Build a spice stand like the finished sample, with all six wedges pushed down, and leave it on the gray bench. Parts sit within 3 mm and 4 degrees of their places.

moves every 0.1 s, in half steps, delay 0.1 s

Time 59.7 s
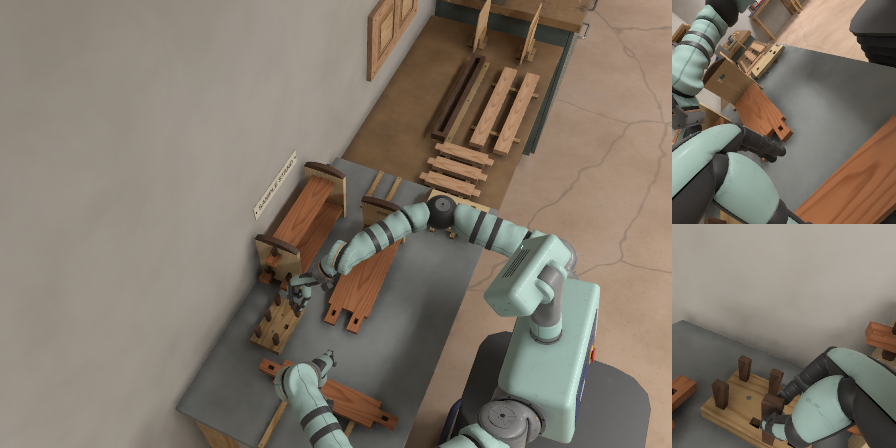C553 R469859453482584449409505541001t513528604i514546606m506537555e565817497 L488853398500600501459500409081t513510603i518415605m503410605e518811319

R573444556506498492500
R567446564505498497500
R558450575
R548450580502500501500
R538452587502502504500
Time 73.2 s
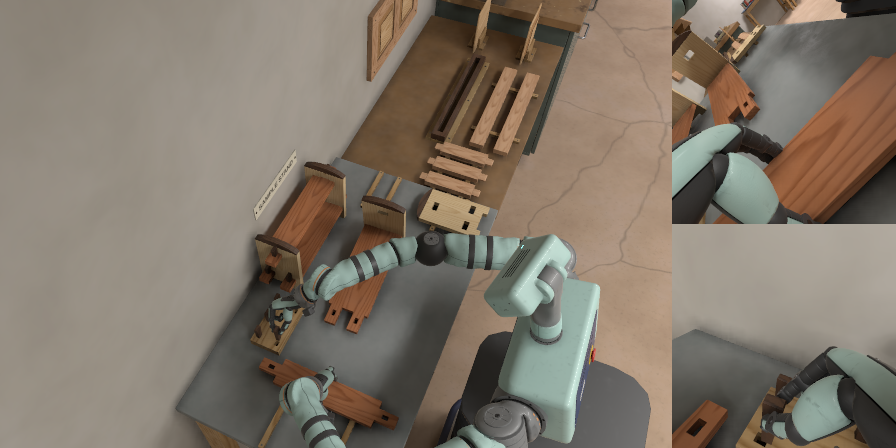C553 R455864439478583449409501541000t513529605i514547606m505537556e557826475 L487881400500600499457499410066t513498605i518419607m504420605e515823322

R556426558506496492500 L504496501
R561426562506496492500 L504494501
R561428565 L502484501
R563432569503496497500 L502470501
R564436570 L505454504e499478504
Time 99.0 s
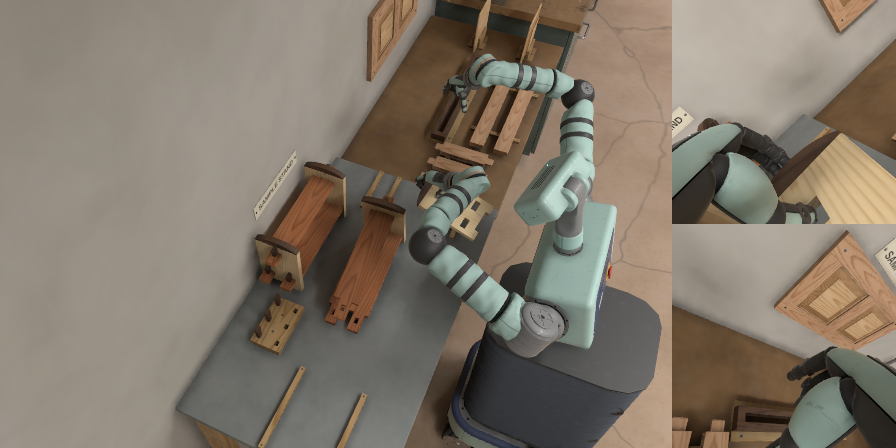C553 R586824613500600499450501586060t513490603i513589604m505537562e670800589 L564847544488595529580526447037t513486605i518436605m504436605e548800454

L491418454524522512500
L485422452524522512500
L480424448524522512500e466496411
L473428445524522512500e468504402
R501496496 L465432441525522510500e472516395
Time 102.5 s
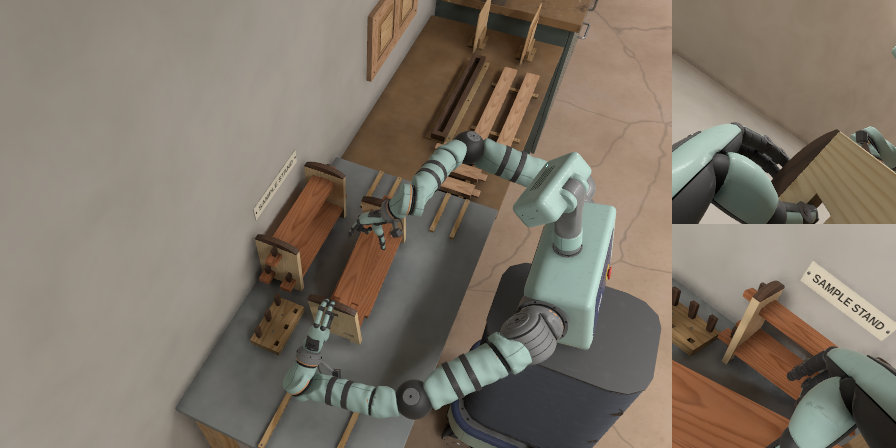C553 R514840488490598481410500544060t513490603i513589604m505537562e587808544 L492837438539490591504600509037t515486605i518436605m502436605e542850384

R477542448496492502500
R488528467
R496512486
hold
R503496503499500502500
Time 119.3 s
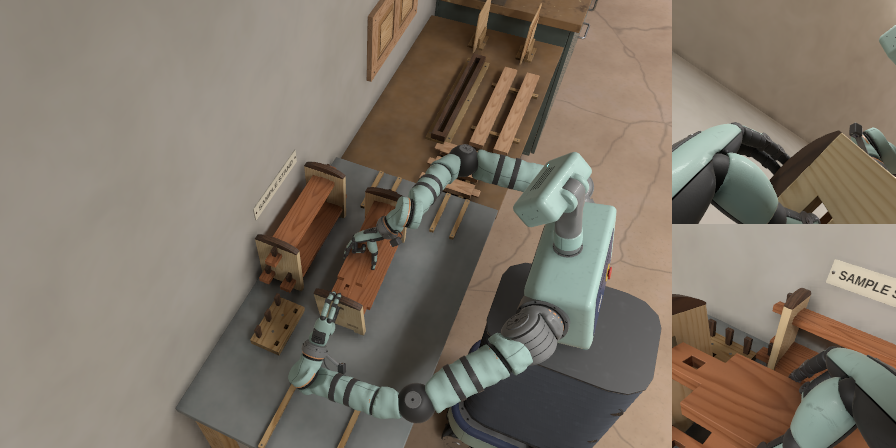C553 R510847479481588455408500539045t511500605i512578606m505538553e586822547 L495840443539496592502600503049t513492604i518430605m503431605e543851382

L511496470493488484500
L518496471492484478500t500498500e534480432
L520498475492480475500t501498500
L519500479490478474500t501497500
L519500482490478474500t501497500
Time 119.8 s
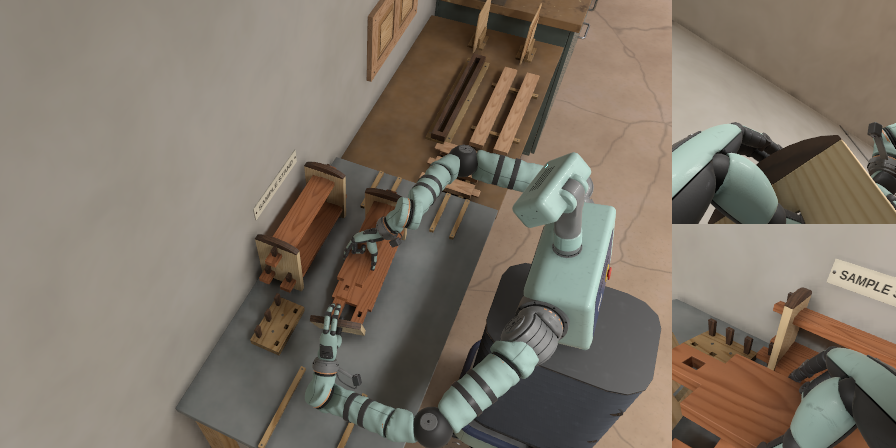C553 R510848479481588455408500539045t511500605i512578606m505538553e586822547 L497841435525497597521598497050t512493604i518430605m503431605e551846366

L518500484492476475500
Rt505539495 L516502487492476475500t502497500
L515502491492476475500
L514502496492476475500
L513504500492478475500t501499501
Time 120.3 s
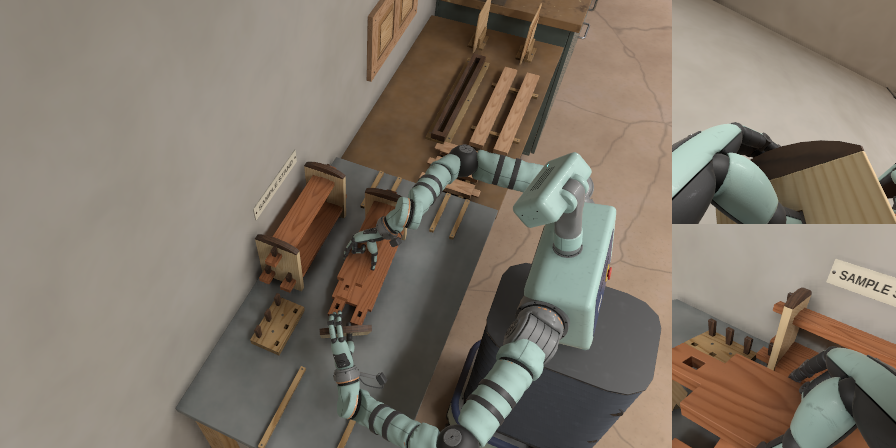C553 R510848479481588455408500539045t512500605i512578606m505538553e586822548 L499843431502502600545589497047t513490604i518430605m503431605e562836352

L513504503492478475500
L512504504492476475500t500502501
L509504508492476475500t500504500
L505504509493476474500t499506500
L504506511493476474500t497508500
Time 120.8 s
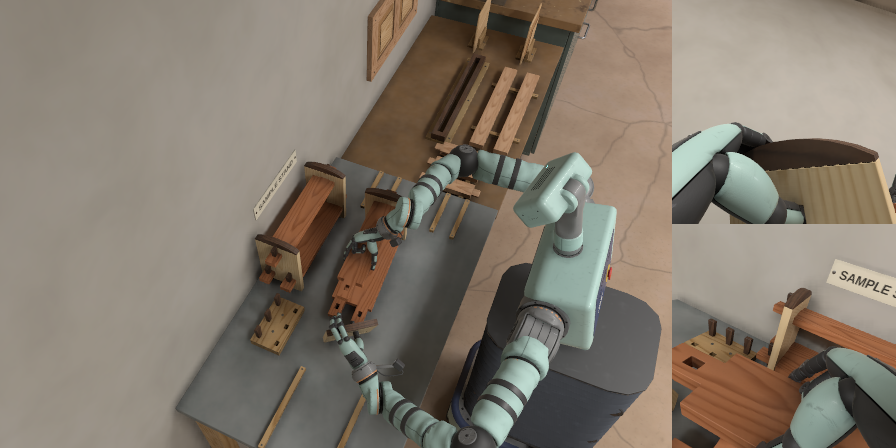C553 R510847479481588455408500538045t512500605i512578606m505538553e586822548 L501845432482512598565576503041t516484605i518430605m503431605e568824347

L501508511492476475500t496510500
L498514512490478474500t495512500i499502500
L494520513490478471500t495513500
L493530515490480468500t494515499i498504500
L490540515486484466500t492517499i497506500m498506500
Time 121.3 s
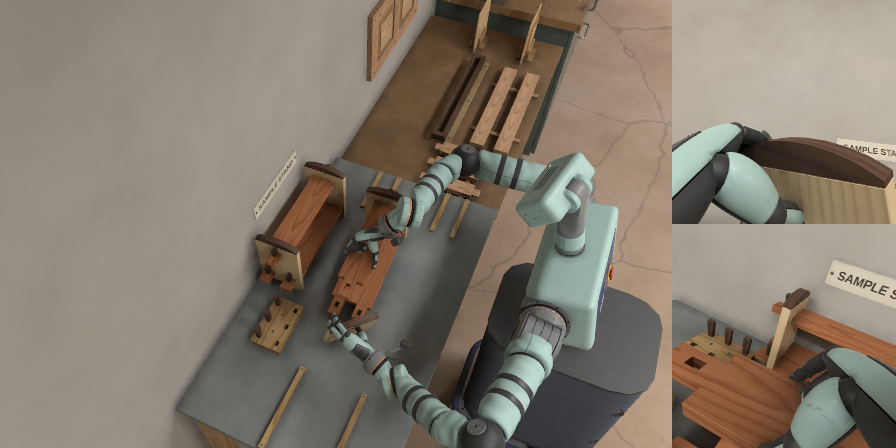C553 R510847479481588456408499539045t510500605i511578605m505538553e586822548 L500846434467527591579560511045t517483604i520426605m506426605e569814348

L487550516486490463500t491519500i496508501m497508501
R494502501 L497500500505502504500t489522500i495511501m495510501
Lt486524500i495515502m494513501
Lt485523498i496515501m496512500
R507488498500500500500 Lt484521498
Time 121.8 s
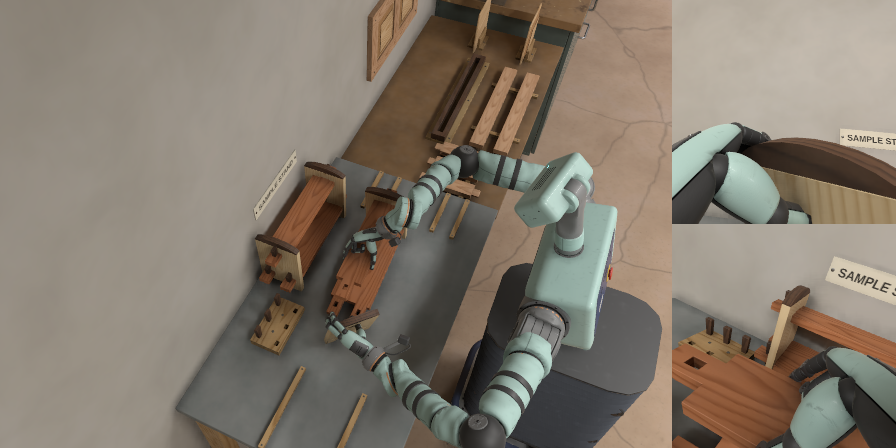C553 R509849480481588456408500539045t512500605i511578605m505538553e586823548 L499846435468531589581557509046t520488604i518429605m504430606e570810349

R507490498 L503508500t482521497
Lt488513500i499505500m499505500
Lt493501501i501505500m500503500
R503496500500500500500 Lt495494500i501507499m501504499
R503500497503500500500 Lt495494500
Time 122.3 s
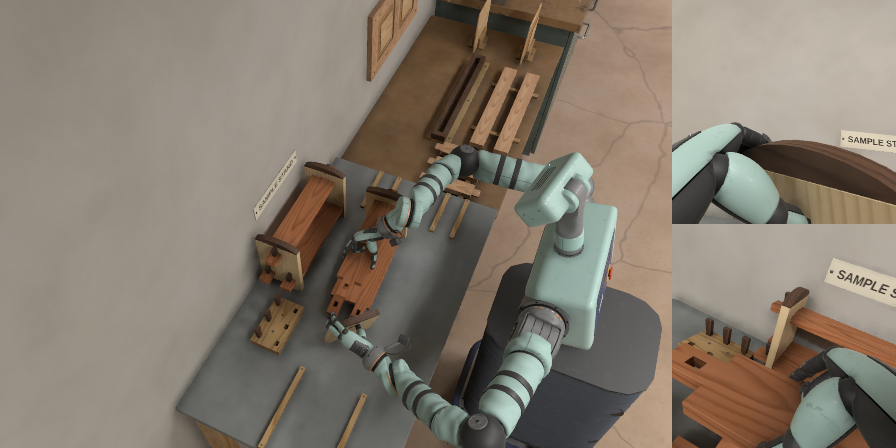C553 R510848480481588456408499539045t511501605i511578605m505538553e586822548 L499846435468531590581557510044t519488604i518431605m503431605e570810349

R503508497505498497500 Lt494497501i499506500
R501516496509498495500 Lt494500501i499504500m499503500
R501520493511500493500 Lt494502501i499503500m499502500
R501522493511500493500 Lt494504501i499503500
R502524494512500494500t502520500i502480500 Lt493505501i499502501m499502500
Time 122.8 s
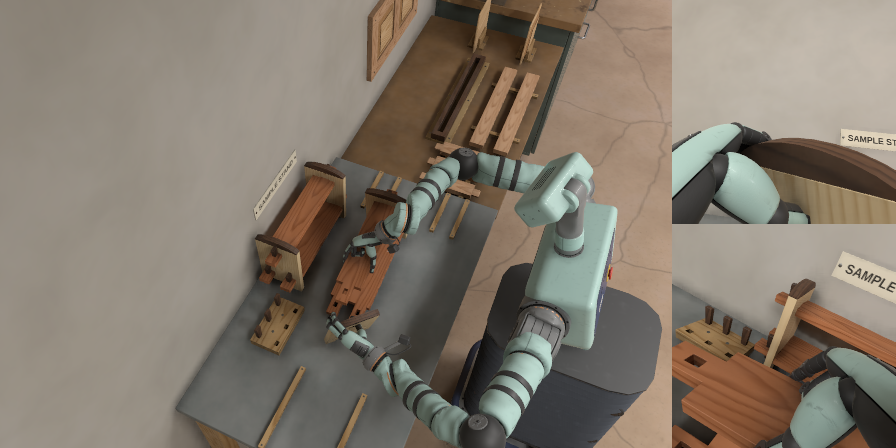C553 R509852479484591463408500539045t513501605i512579605m505538553e585822545 L499846435467531589582557510044t519487603i519430604m504431605e570810349

R502520494511500496500t499500500i500499500 Lt493506501
R501512496t500499500i500501500
R503506497t500498500i500501500 Li499504500
R504502498501500498500t500498500i500500501 Lt493507501i499504500m499502500
Rt500497500i500500501
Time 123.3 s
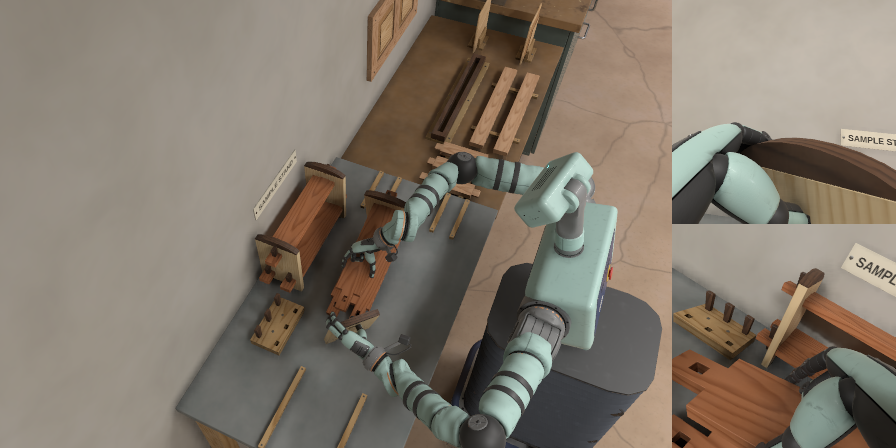C553 R509856478487594468408500539049t512499605i511583605m505538553e584823541 L499846435467531589582557510045t519487603i519428605m504430605e570810349

Rt500492499i501505499m500499504
Ri502506499m500498506
R500494503t501494499i502506498m500499507 Lm499503501
R501488506i501502499m500500505
R504476508m500500504
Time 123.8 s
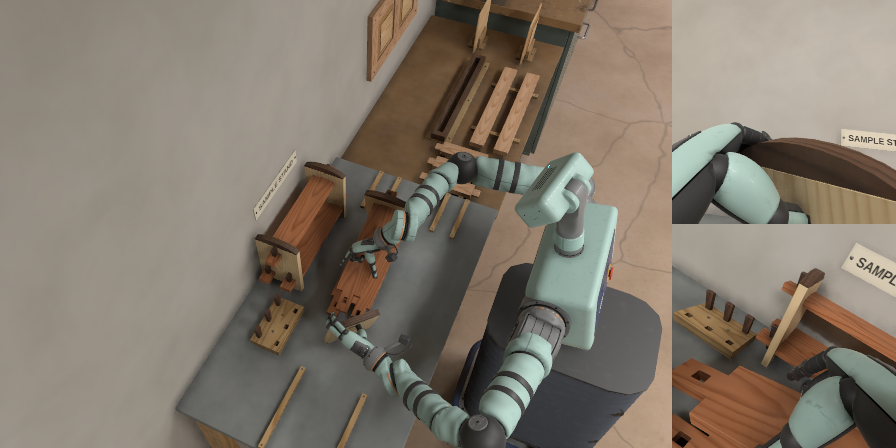C553 R509856478487594469408500539059t513490604i513589604m505536559e584822541 L499846435467531589581557510046t519487603i519428605m504429605e570810348

R507462513
R508460512503494503500m500500502
R511466506507488503500
R513476497511482506500
R512486492515474510500
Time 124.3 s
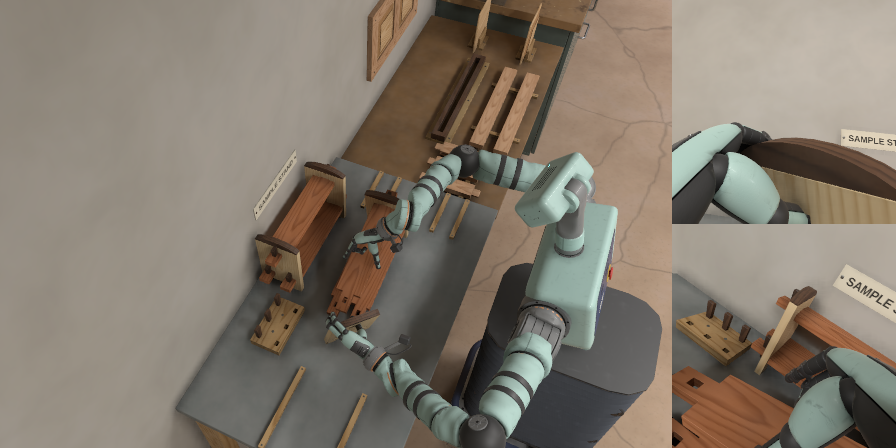C553 R511847480487595471406497533059t513490603i513586605m505536562e585818544 L499846435467531589581557510046t519487604i519428605m504428605e570810348

R513492487518470509500
R514494486518470509500
R515494484518470509500
R514496486518470509500
R514496486518468509500
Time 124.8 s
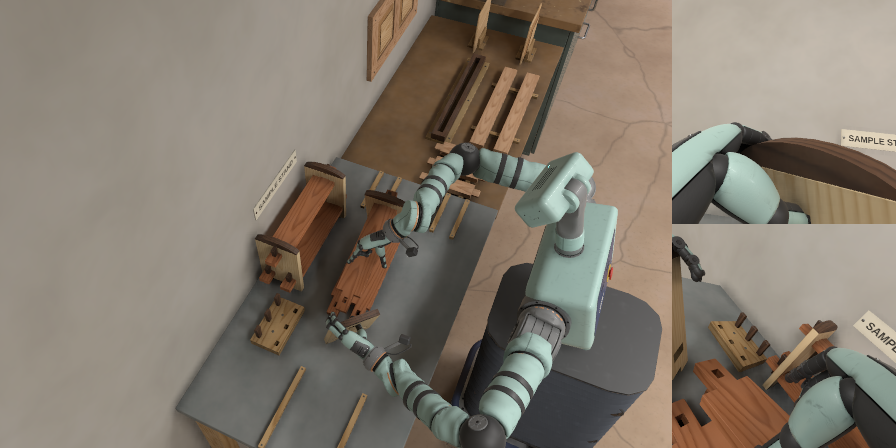C553 R515846477484597484401484504059t513490603i513586605m505536562e585818545 L499846435467531589581557511046t520487604i519428605m504428605e570810348

R514496486518468509500
R514496486518470509500
R517496485518470509500
R517496485517470511500
R517496485517470511500
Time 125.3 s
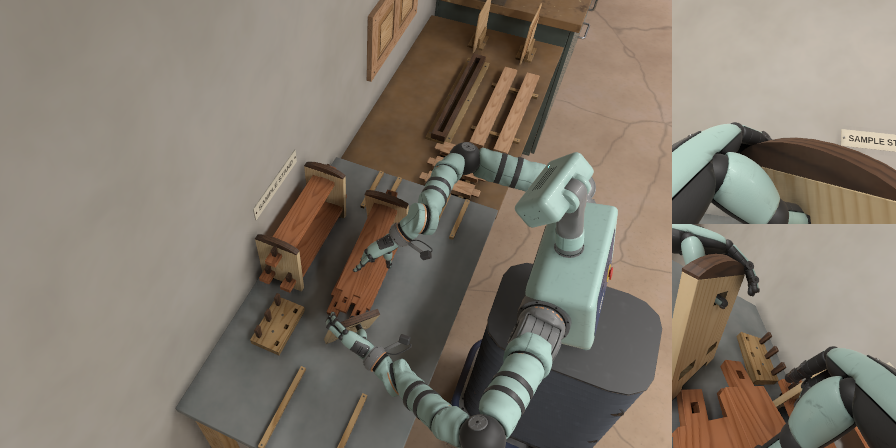C553 R519845473478597496407477472059t513490603i513586605m505536562e586818546 L499846435467531589581557511046t520487604i519428605m504429605e570810348

R517496485518468509500
R517496485518468509500
R516498487517470511500
R517498488517470511500e502494504
R518498487517470511500
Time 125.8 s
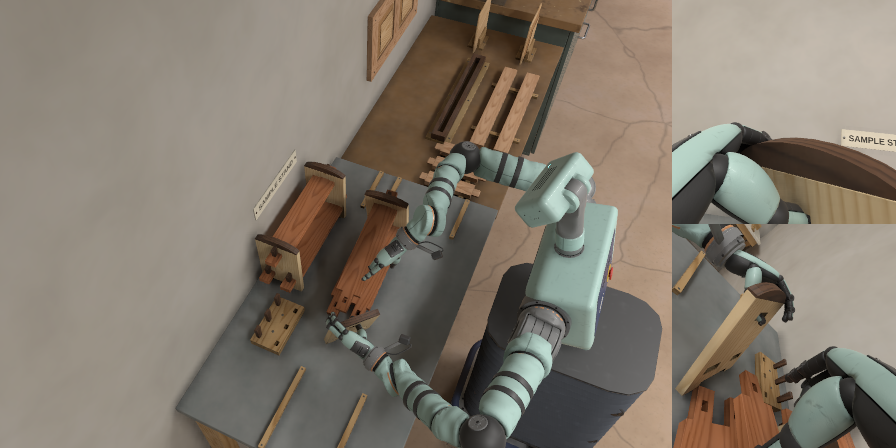C553 R523845469468594504422476442059t513490603i513586605m505536562e586818547 L499846435467531589581557511046t520487604i519428605m504429605e570811348

R517498485517470511500
R517498485518470509500
R517498485518470509500
R517498485518468512500
R515500484517468511500
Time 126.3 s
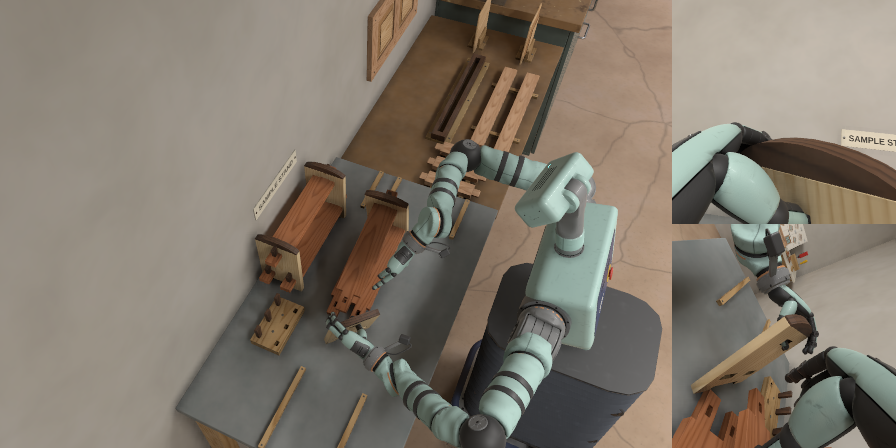C553 R527844465456589509445481419059t513490603i513586605m505536562e586817547 L499846435467531589581557511046t520487604i519428605m504429605e570811348

R513500484517470511500
R511500483516470513500
R512500482517470514500
R509502482518470512500
R506502479517470511500
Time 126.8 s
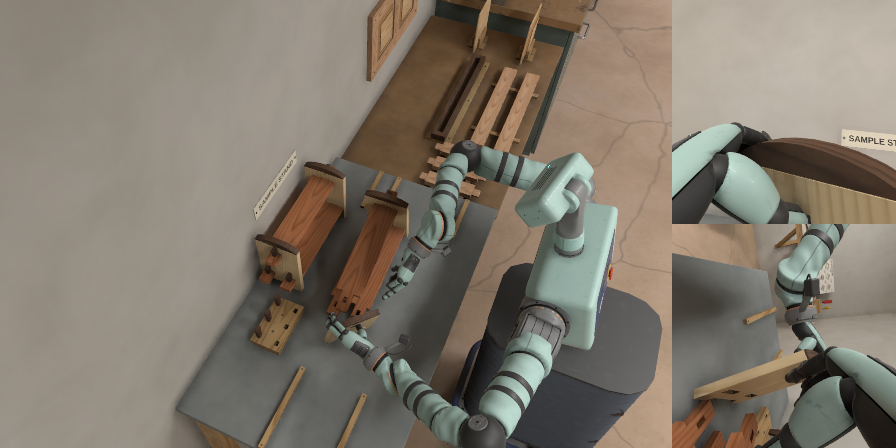C553 R530845460443581509473491404059t513490603i513586605m505536562e586816547 L499846435467531589581557511046t520487604i519428605m504429605e570811348

R505500478517470514500
R503500477517470514500
R502502478517470514500
R500502477517472514500
R497502475517472514500
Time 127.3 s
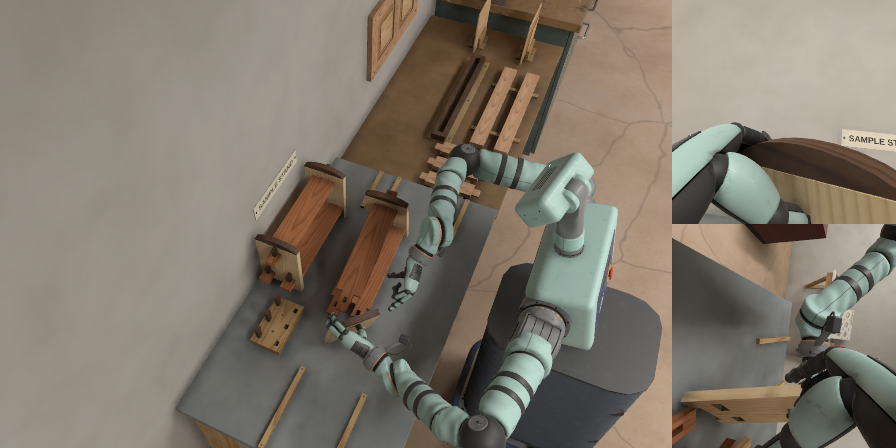C553 R530845453431572504501506400059t513490603i513586605m505536562e585816543 L499846435467531589581557511046t520487604i519428605m504429605e570811348

R496502473517470514500
R495502475517470514500
R493502474516472515500
R493502474516472515500
R492502478516476513500
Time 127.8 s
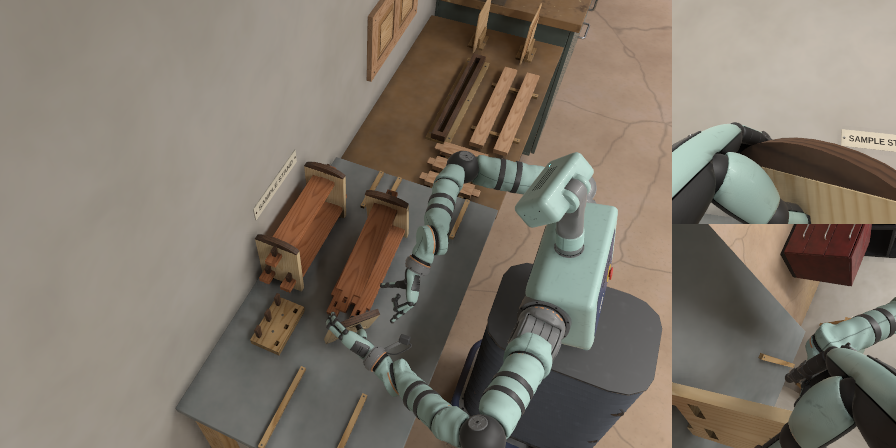C553 R528846445422562494526524406059t513490603i513586605m505536562e583816536 L499846435467531589581557511046t520487604i519428605m504429605e570811348

R495500483511482509500
R498500490506488505500
hold
hold
hold
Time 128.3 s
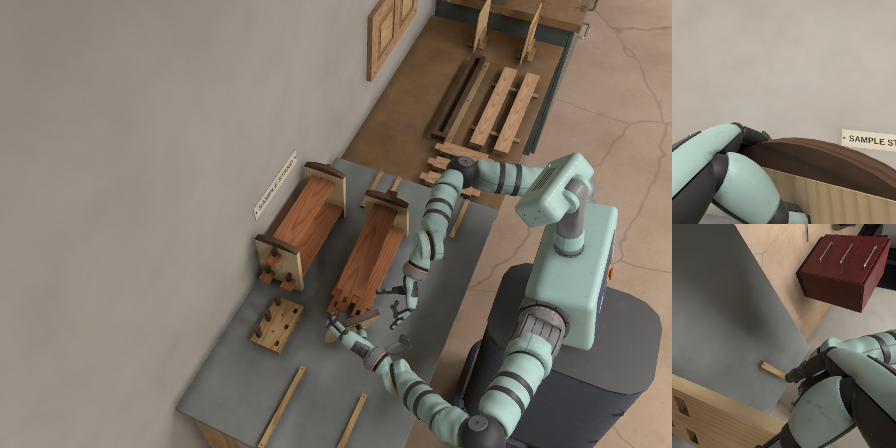C553 R527847442420558489535532412059t513490603i513586605m505536562e582816532 L499846435467531589581557511046t520487604i519428605m504429605e570811348

hold
hold
R499498502
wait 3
Ri500503499m500500501
Ri501503499m500501510
Ri503503499m499508527
Ri504503500m498532540
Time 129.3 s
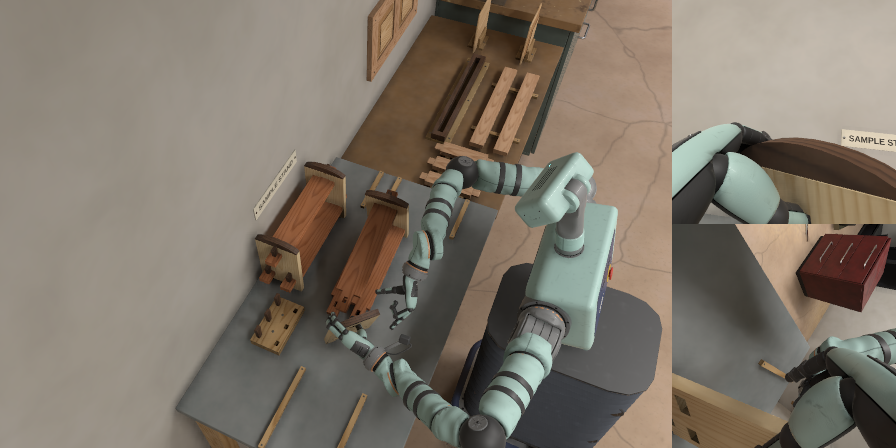C553 R526847442420558489535532412059t513490603i514587605m505536567e582816532 L499846435467531589581557511046t520487604i519428605m504429605e570811348

Rm498550533
Rm499546517
Rm500525503
Rm500511499
hold
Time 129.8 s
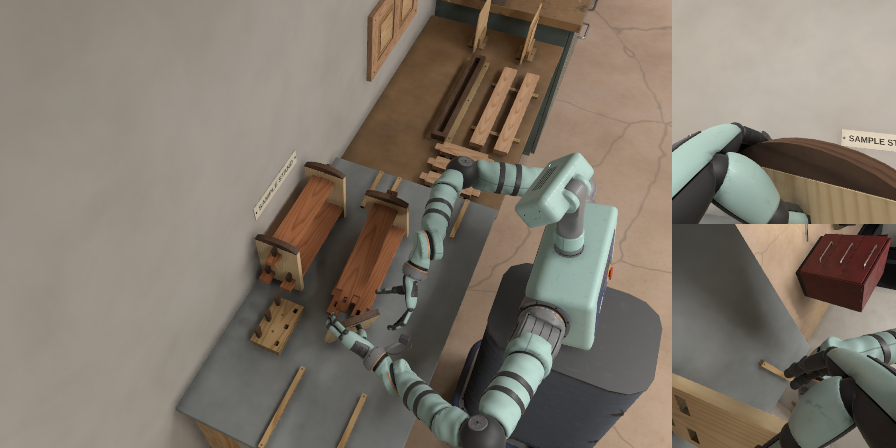C553 R526847442420558489535532412080t513490603i517589604m503586605e582816532 L499846435467531589581557511046t520487604i519428605m504429605e570811348

R497500500t500505501i500490501m500494500
R496502499t500510501i500485501m500488500
R493504499t499513501i500485501m500488500
R488508498500500503500t499513500i500487500m500488500
R484510497t500511500i500487500m500488500
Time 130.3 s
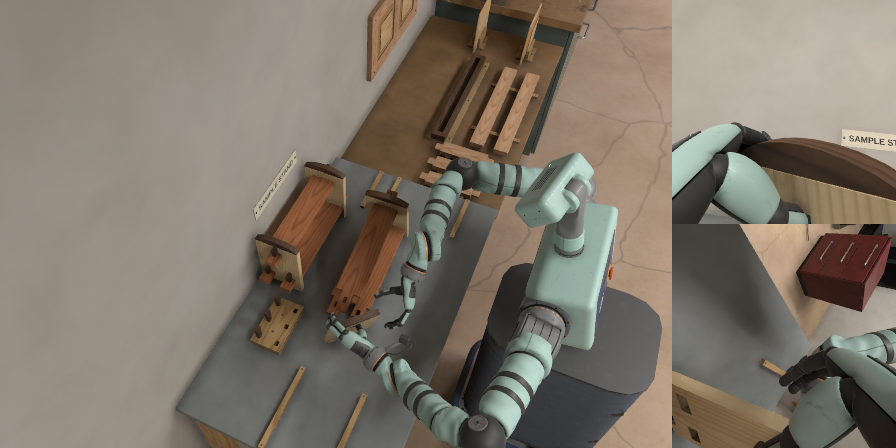C553 R525848441419558489535532412063t513500605i517574605m503577605e582817531 L499846435467531589581557511046t520487604i519428605m504429605e570811348

R483510496500498500500t500512500i500488500m500488500
R483510496t500512500i501495500m500489500
R484508497i501496500m500495500
R487508497t500503500m500496500
R488508498i500499500m500499500
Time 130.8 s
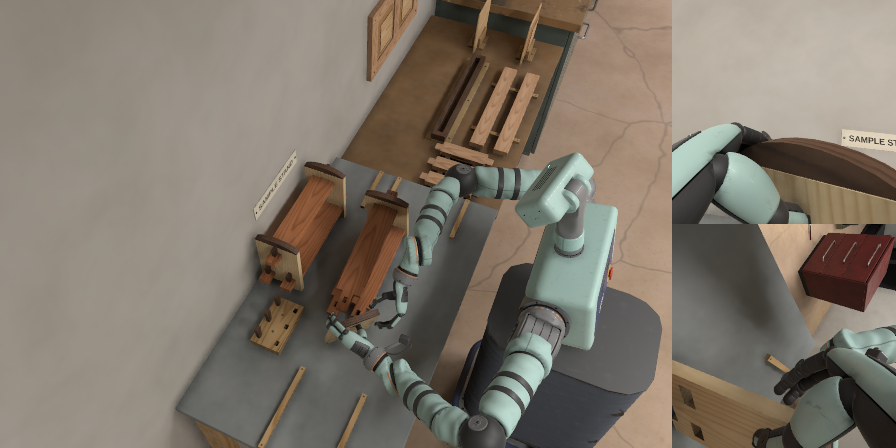C553 R520851440419558488536533413034t513516605i518562605m503563605e581820528 L499846435467531589581557511046t520487604i519428605m504429605e570811348

R489508501t501505499i499496499m500497499
R490506500t500502500i499500500m500499500
R490504500t500506499i500496499m500498499
R493502499t500499500i500501500m500501500
R497500500t500499500
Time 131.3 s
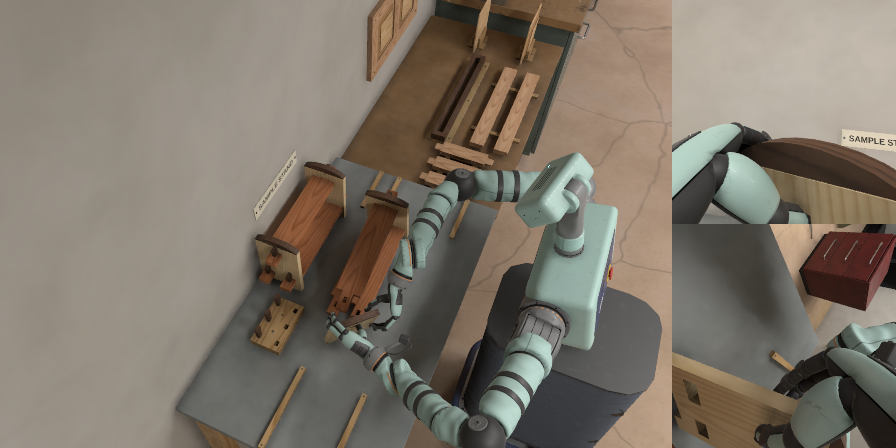C553 R517853440419558489536533413027t513519604i517559605m503560605e581822525 L499846435467531589581557511046t520487604i519428605m504429605e570811348

Ri500502501
Rt500502501i500499501m500498501
Rt500504500i500496500m500496500
Rt500505500i500495500
Rt500506500i500494500m500495500
Rm500495500
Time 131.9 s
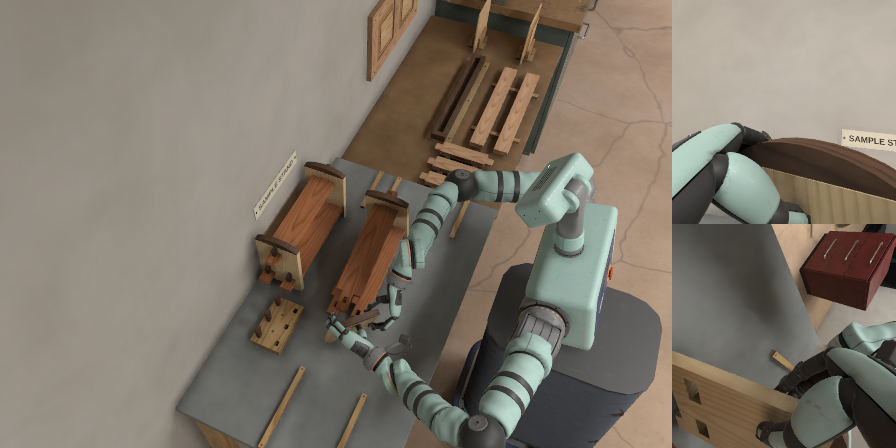C553 R517853440419558489536533413022t513522604i517557605m503558605e581822525 L499846435467531589581557511046t520487604i519428605m504429605e570811348

Rt500504500i500495500
Rt500505500i500494500m500495500
Rt500505500i500494500m500495500
Rt499500500i500499500m500495500
Rt501513495i500491496m500497498
Rt503526488i499483492m501493496
Rt505535481i499476488m501489494
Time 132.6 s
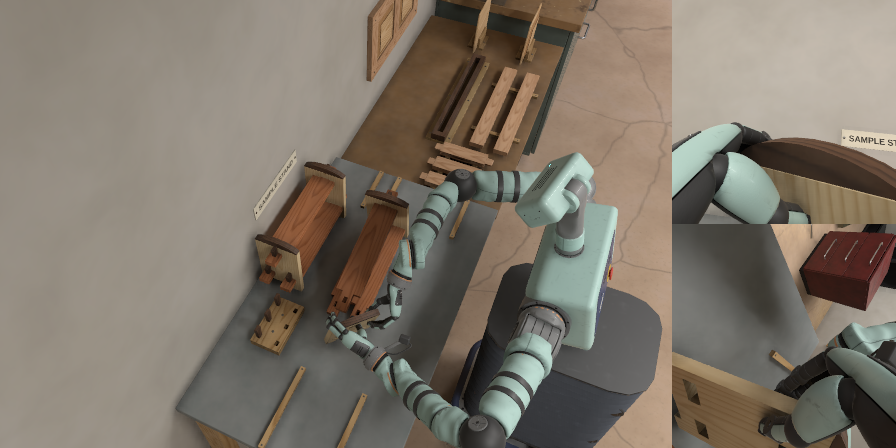C553 R517853440419558489536533413011t513527605i518551606m503552605e581822525 L499846435467531589581557511046t520487604i519428605m504429605e570811348

Rt504533483
R502498501
Rt504532483
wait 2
L498502499501498498500t496504501i499501500m499502500
L500498497t501500500i499500500m500501500
L498494496502498501500t500501500i500499500m500499500
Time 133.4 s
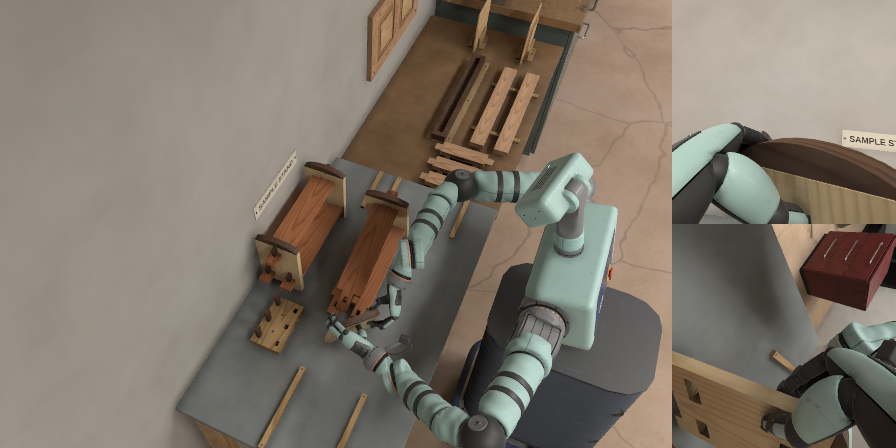C553 R517853440419558488536533413010t513529604i517551605m504551605e581822525 L499846434466530589581557511046t520487604i519428605m504428605e570811348

L497490497502500507500
L500486497500500513500i500499500m500499500
L501486496499500517500i500501500
L504486495500502523500t499506501i500495500m500494500
L507486495500502523500t495509501i500497500m499496500
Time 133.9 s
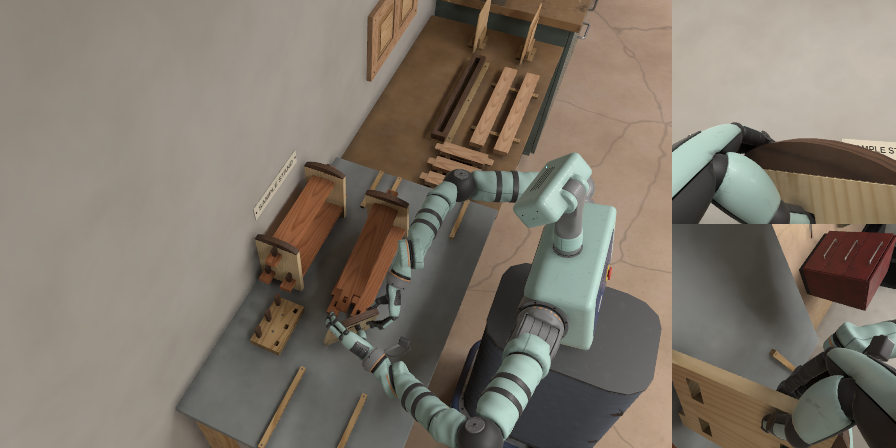C553 R516853440419558488536533413010t512529604i517551605m504551605e581822525 L498845434463526589574566511050t520489603i519427605m505427605e569812348

L509488495500502523500t493510501i499498501
L511492493500502523500t491509500
L511496493500502523500t490509500
L512498492498502524500t489509499
L513498490498502524500t488510499
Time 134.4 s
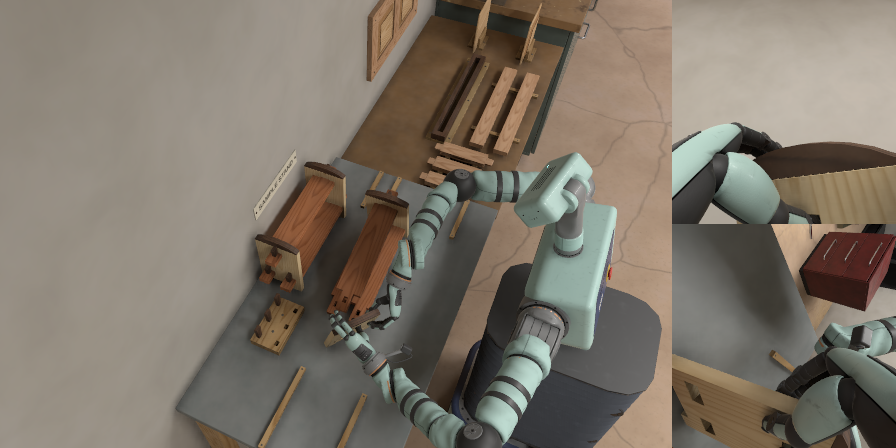C553 R517853439419558488536533413010t512529604i517551605m504552605e581822525 L500843432460517590558581511058t518494605i518424606m504423605e569817347

L514500489497502523500t487510498
Rt507532483m500487494 L514502486497502523500t486511498
L515504484497502523500t486512498
L517506483495502525500t486514497
L518506481495502525500t485516497
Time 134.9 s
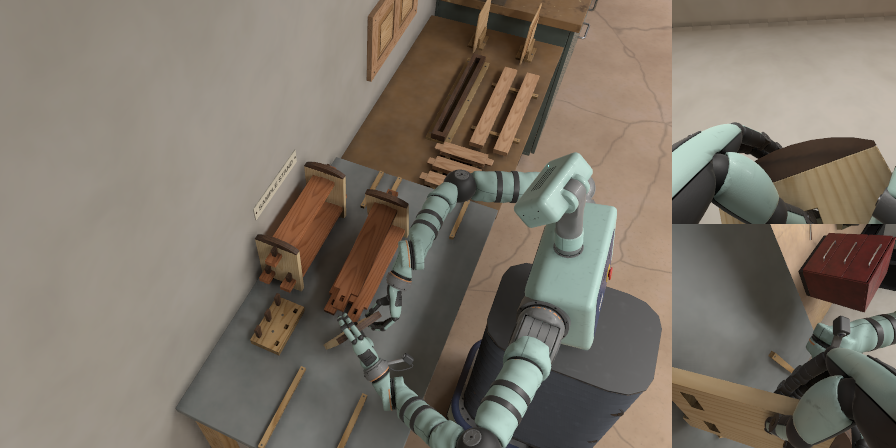C553 R517854439420558488537532413010t509530604i517551605m504554605e581823525 L504843430458508590539591510055t516491606i518424606m504423605e570822346

Rt511531484m500484493 L516506480497502523500t485518496
L516508477496502520500t485520495
L515508481496504517500t490519494
L512502489496502515500t503503499
L509498495t510492502
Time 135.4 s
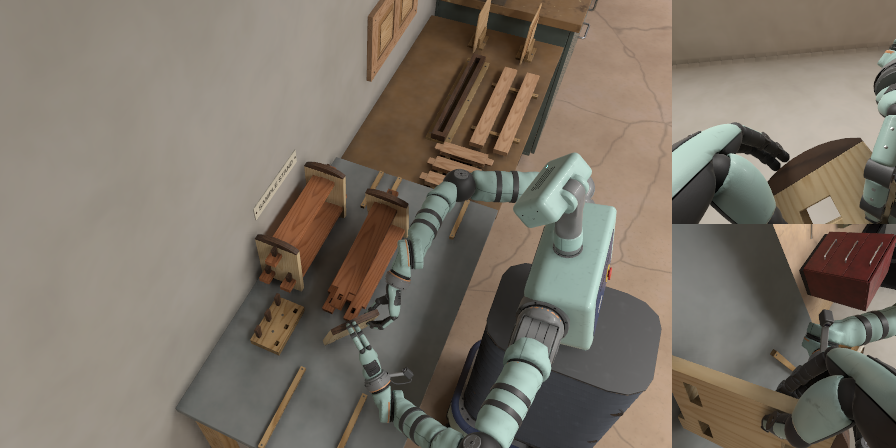C553 R516853440419558488536533413010t513529604i517551605m503552605e581822525 L507845425458501591521597508072t501509601i518424606m504423605e571826345

Rt507532482m501488494 Lt511489503
hold
hold
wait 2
L502496501
L500496500
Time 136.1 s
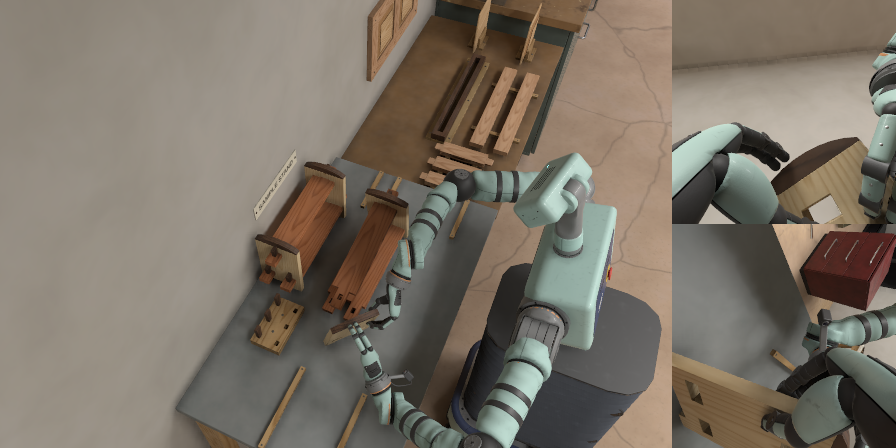C553 R516853440419558489536533413010t513529604i517551605m502552605e581822525 L508845424458501591519598508062t512498604i518424606m504423605e572826345

hold
hold
hold
R503494503497502500500 L504492498500502503500
R502492501496504499500 L504486495501504506500
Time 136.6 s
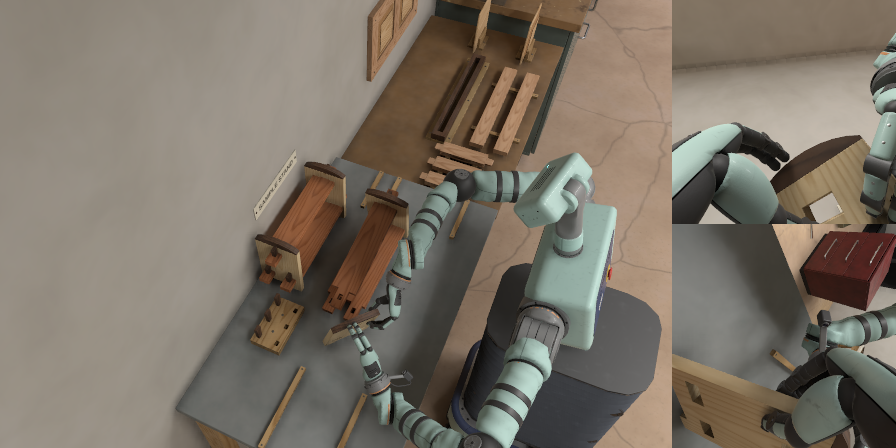C553 R516853440419558489536533413009t513529604i517551605m502552605e581822525 L507845424458501591519598508062t512498604i518424606m504423605e572826345

R500490503491508498500 L503484497500508510500
R500490503488510496500t505532483 L499484502498510512500
R499490502487512494500 L493486505500512513500
R497492503485516496500 L492486507500514513500t501496501i500501500m500503500
R497494503484516495500 L494488508501514514500t501495501i500503500m500505500
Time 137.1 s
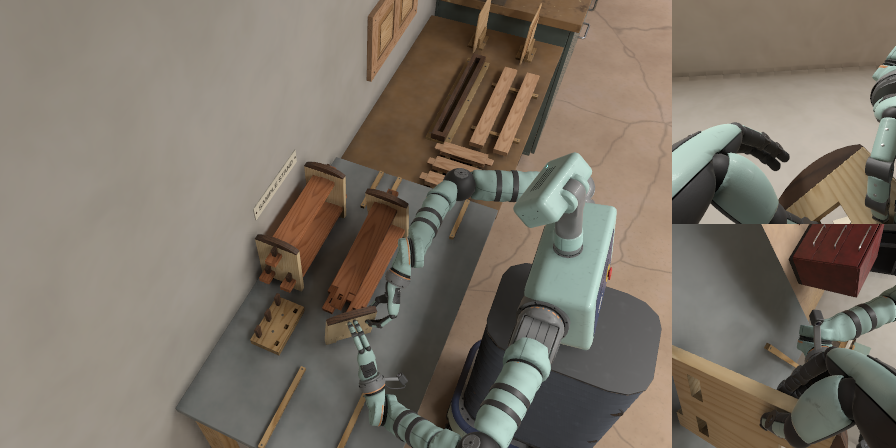C553 R516852440420560490530524408009t514529604i517551605m502551605e581823526 L507842424465498594511599506062t512498604i518424606m504423605e570828346

R499494502484514495500 L492490509501514514500t500495500
R499496502485512496500 L492492509501514511500i500503500
R499496502487512497500 L494492511501512511500t500499500i500501500
R500498503491510498500t502531483i500475488m501490495 L496498512501508508500t501489499i500508499m500505499
R500498503494506498500 L497502513502506504500t501500500i500499500m500501500
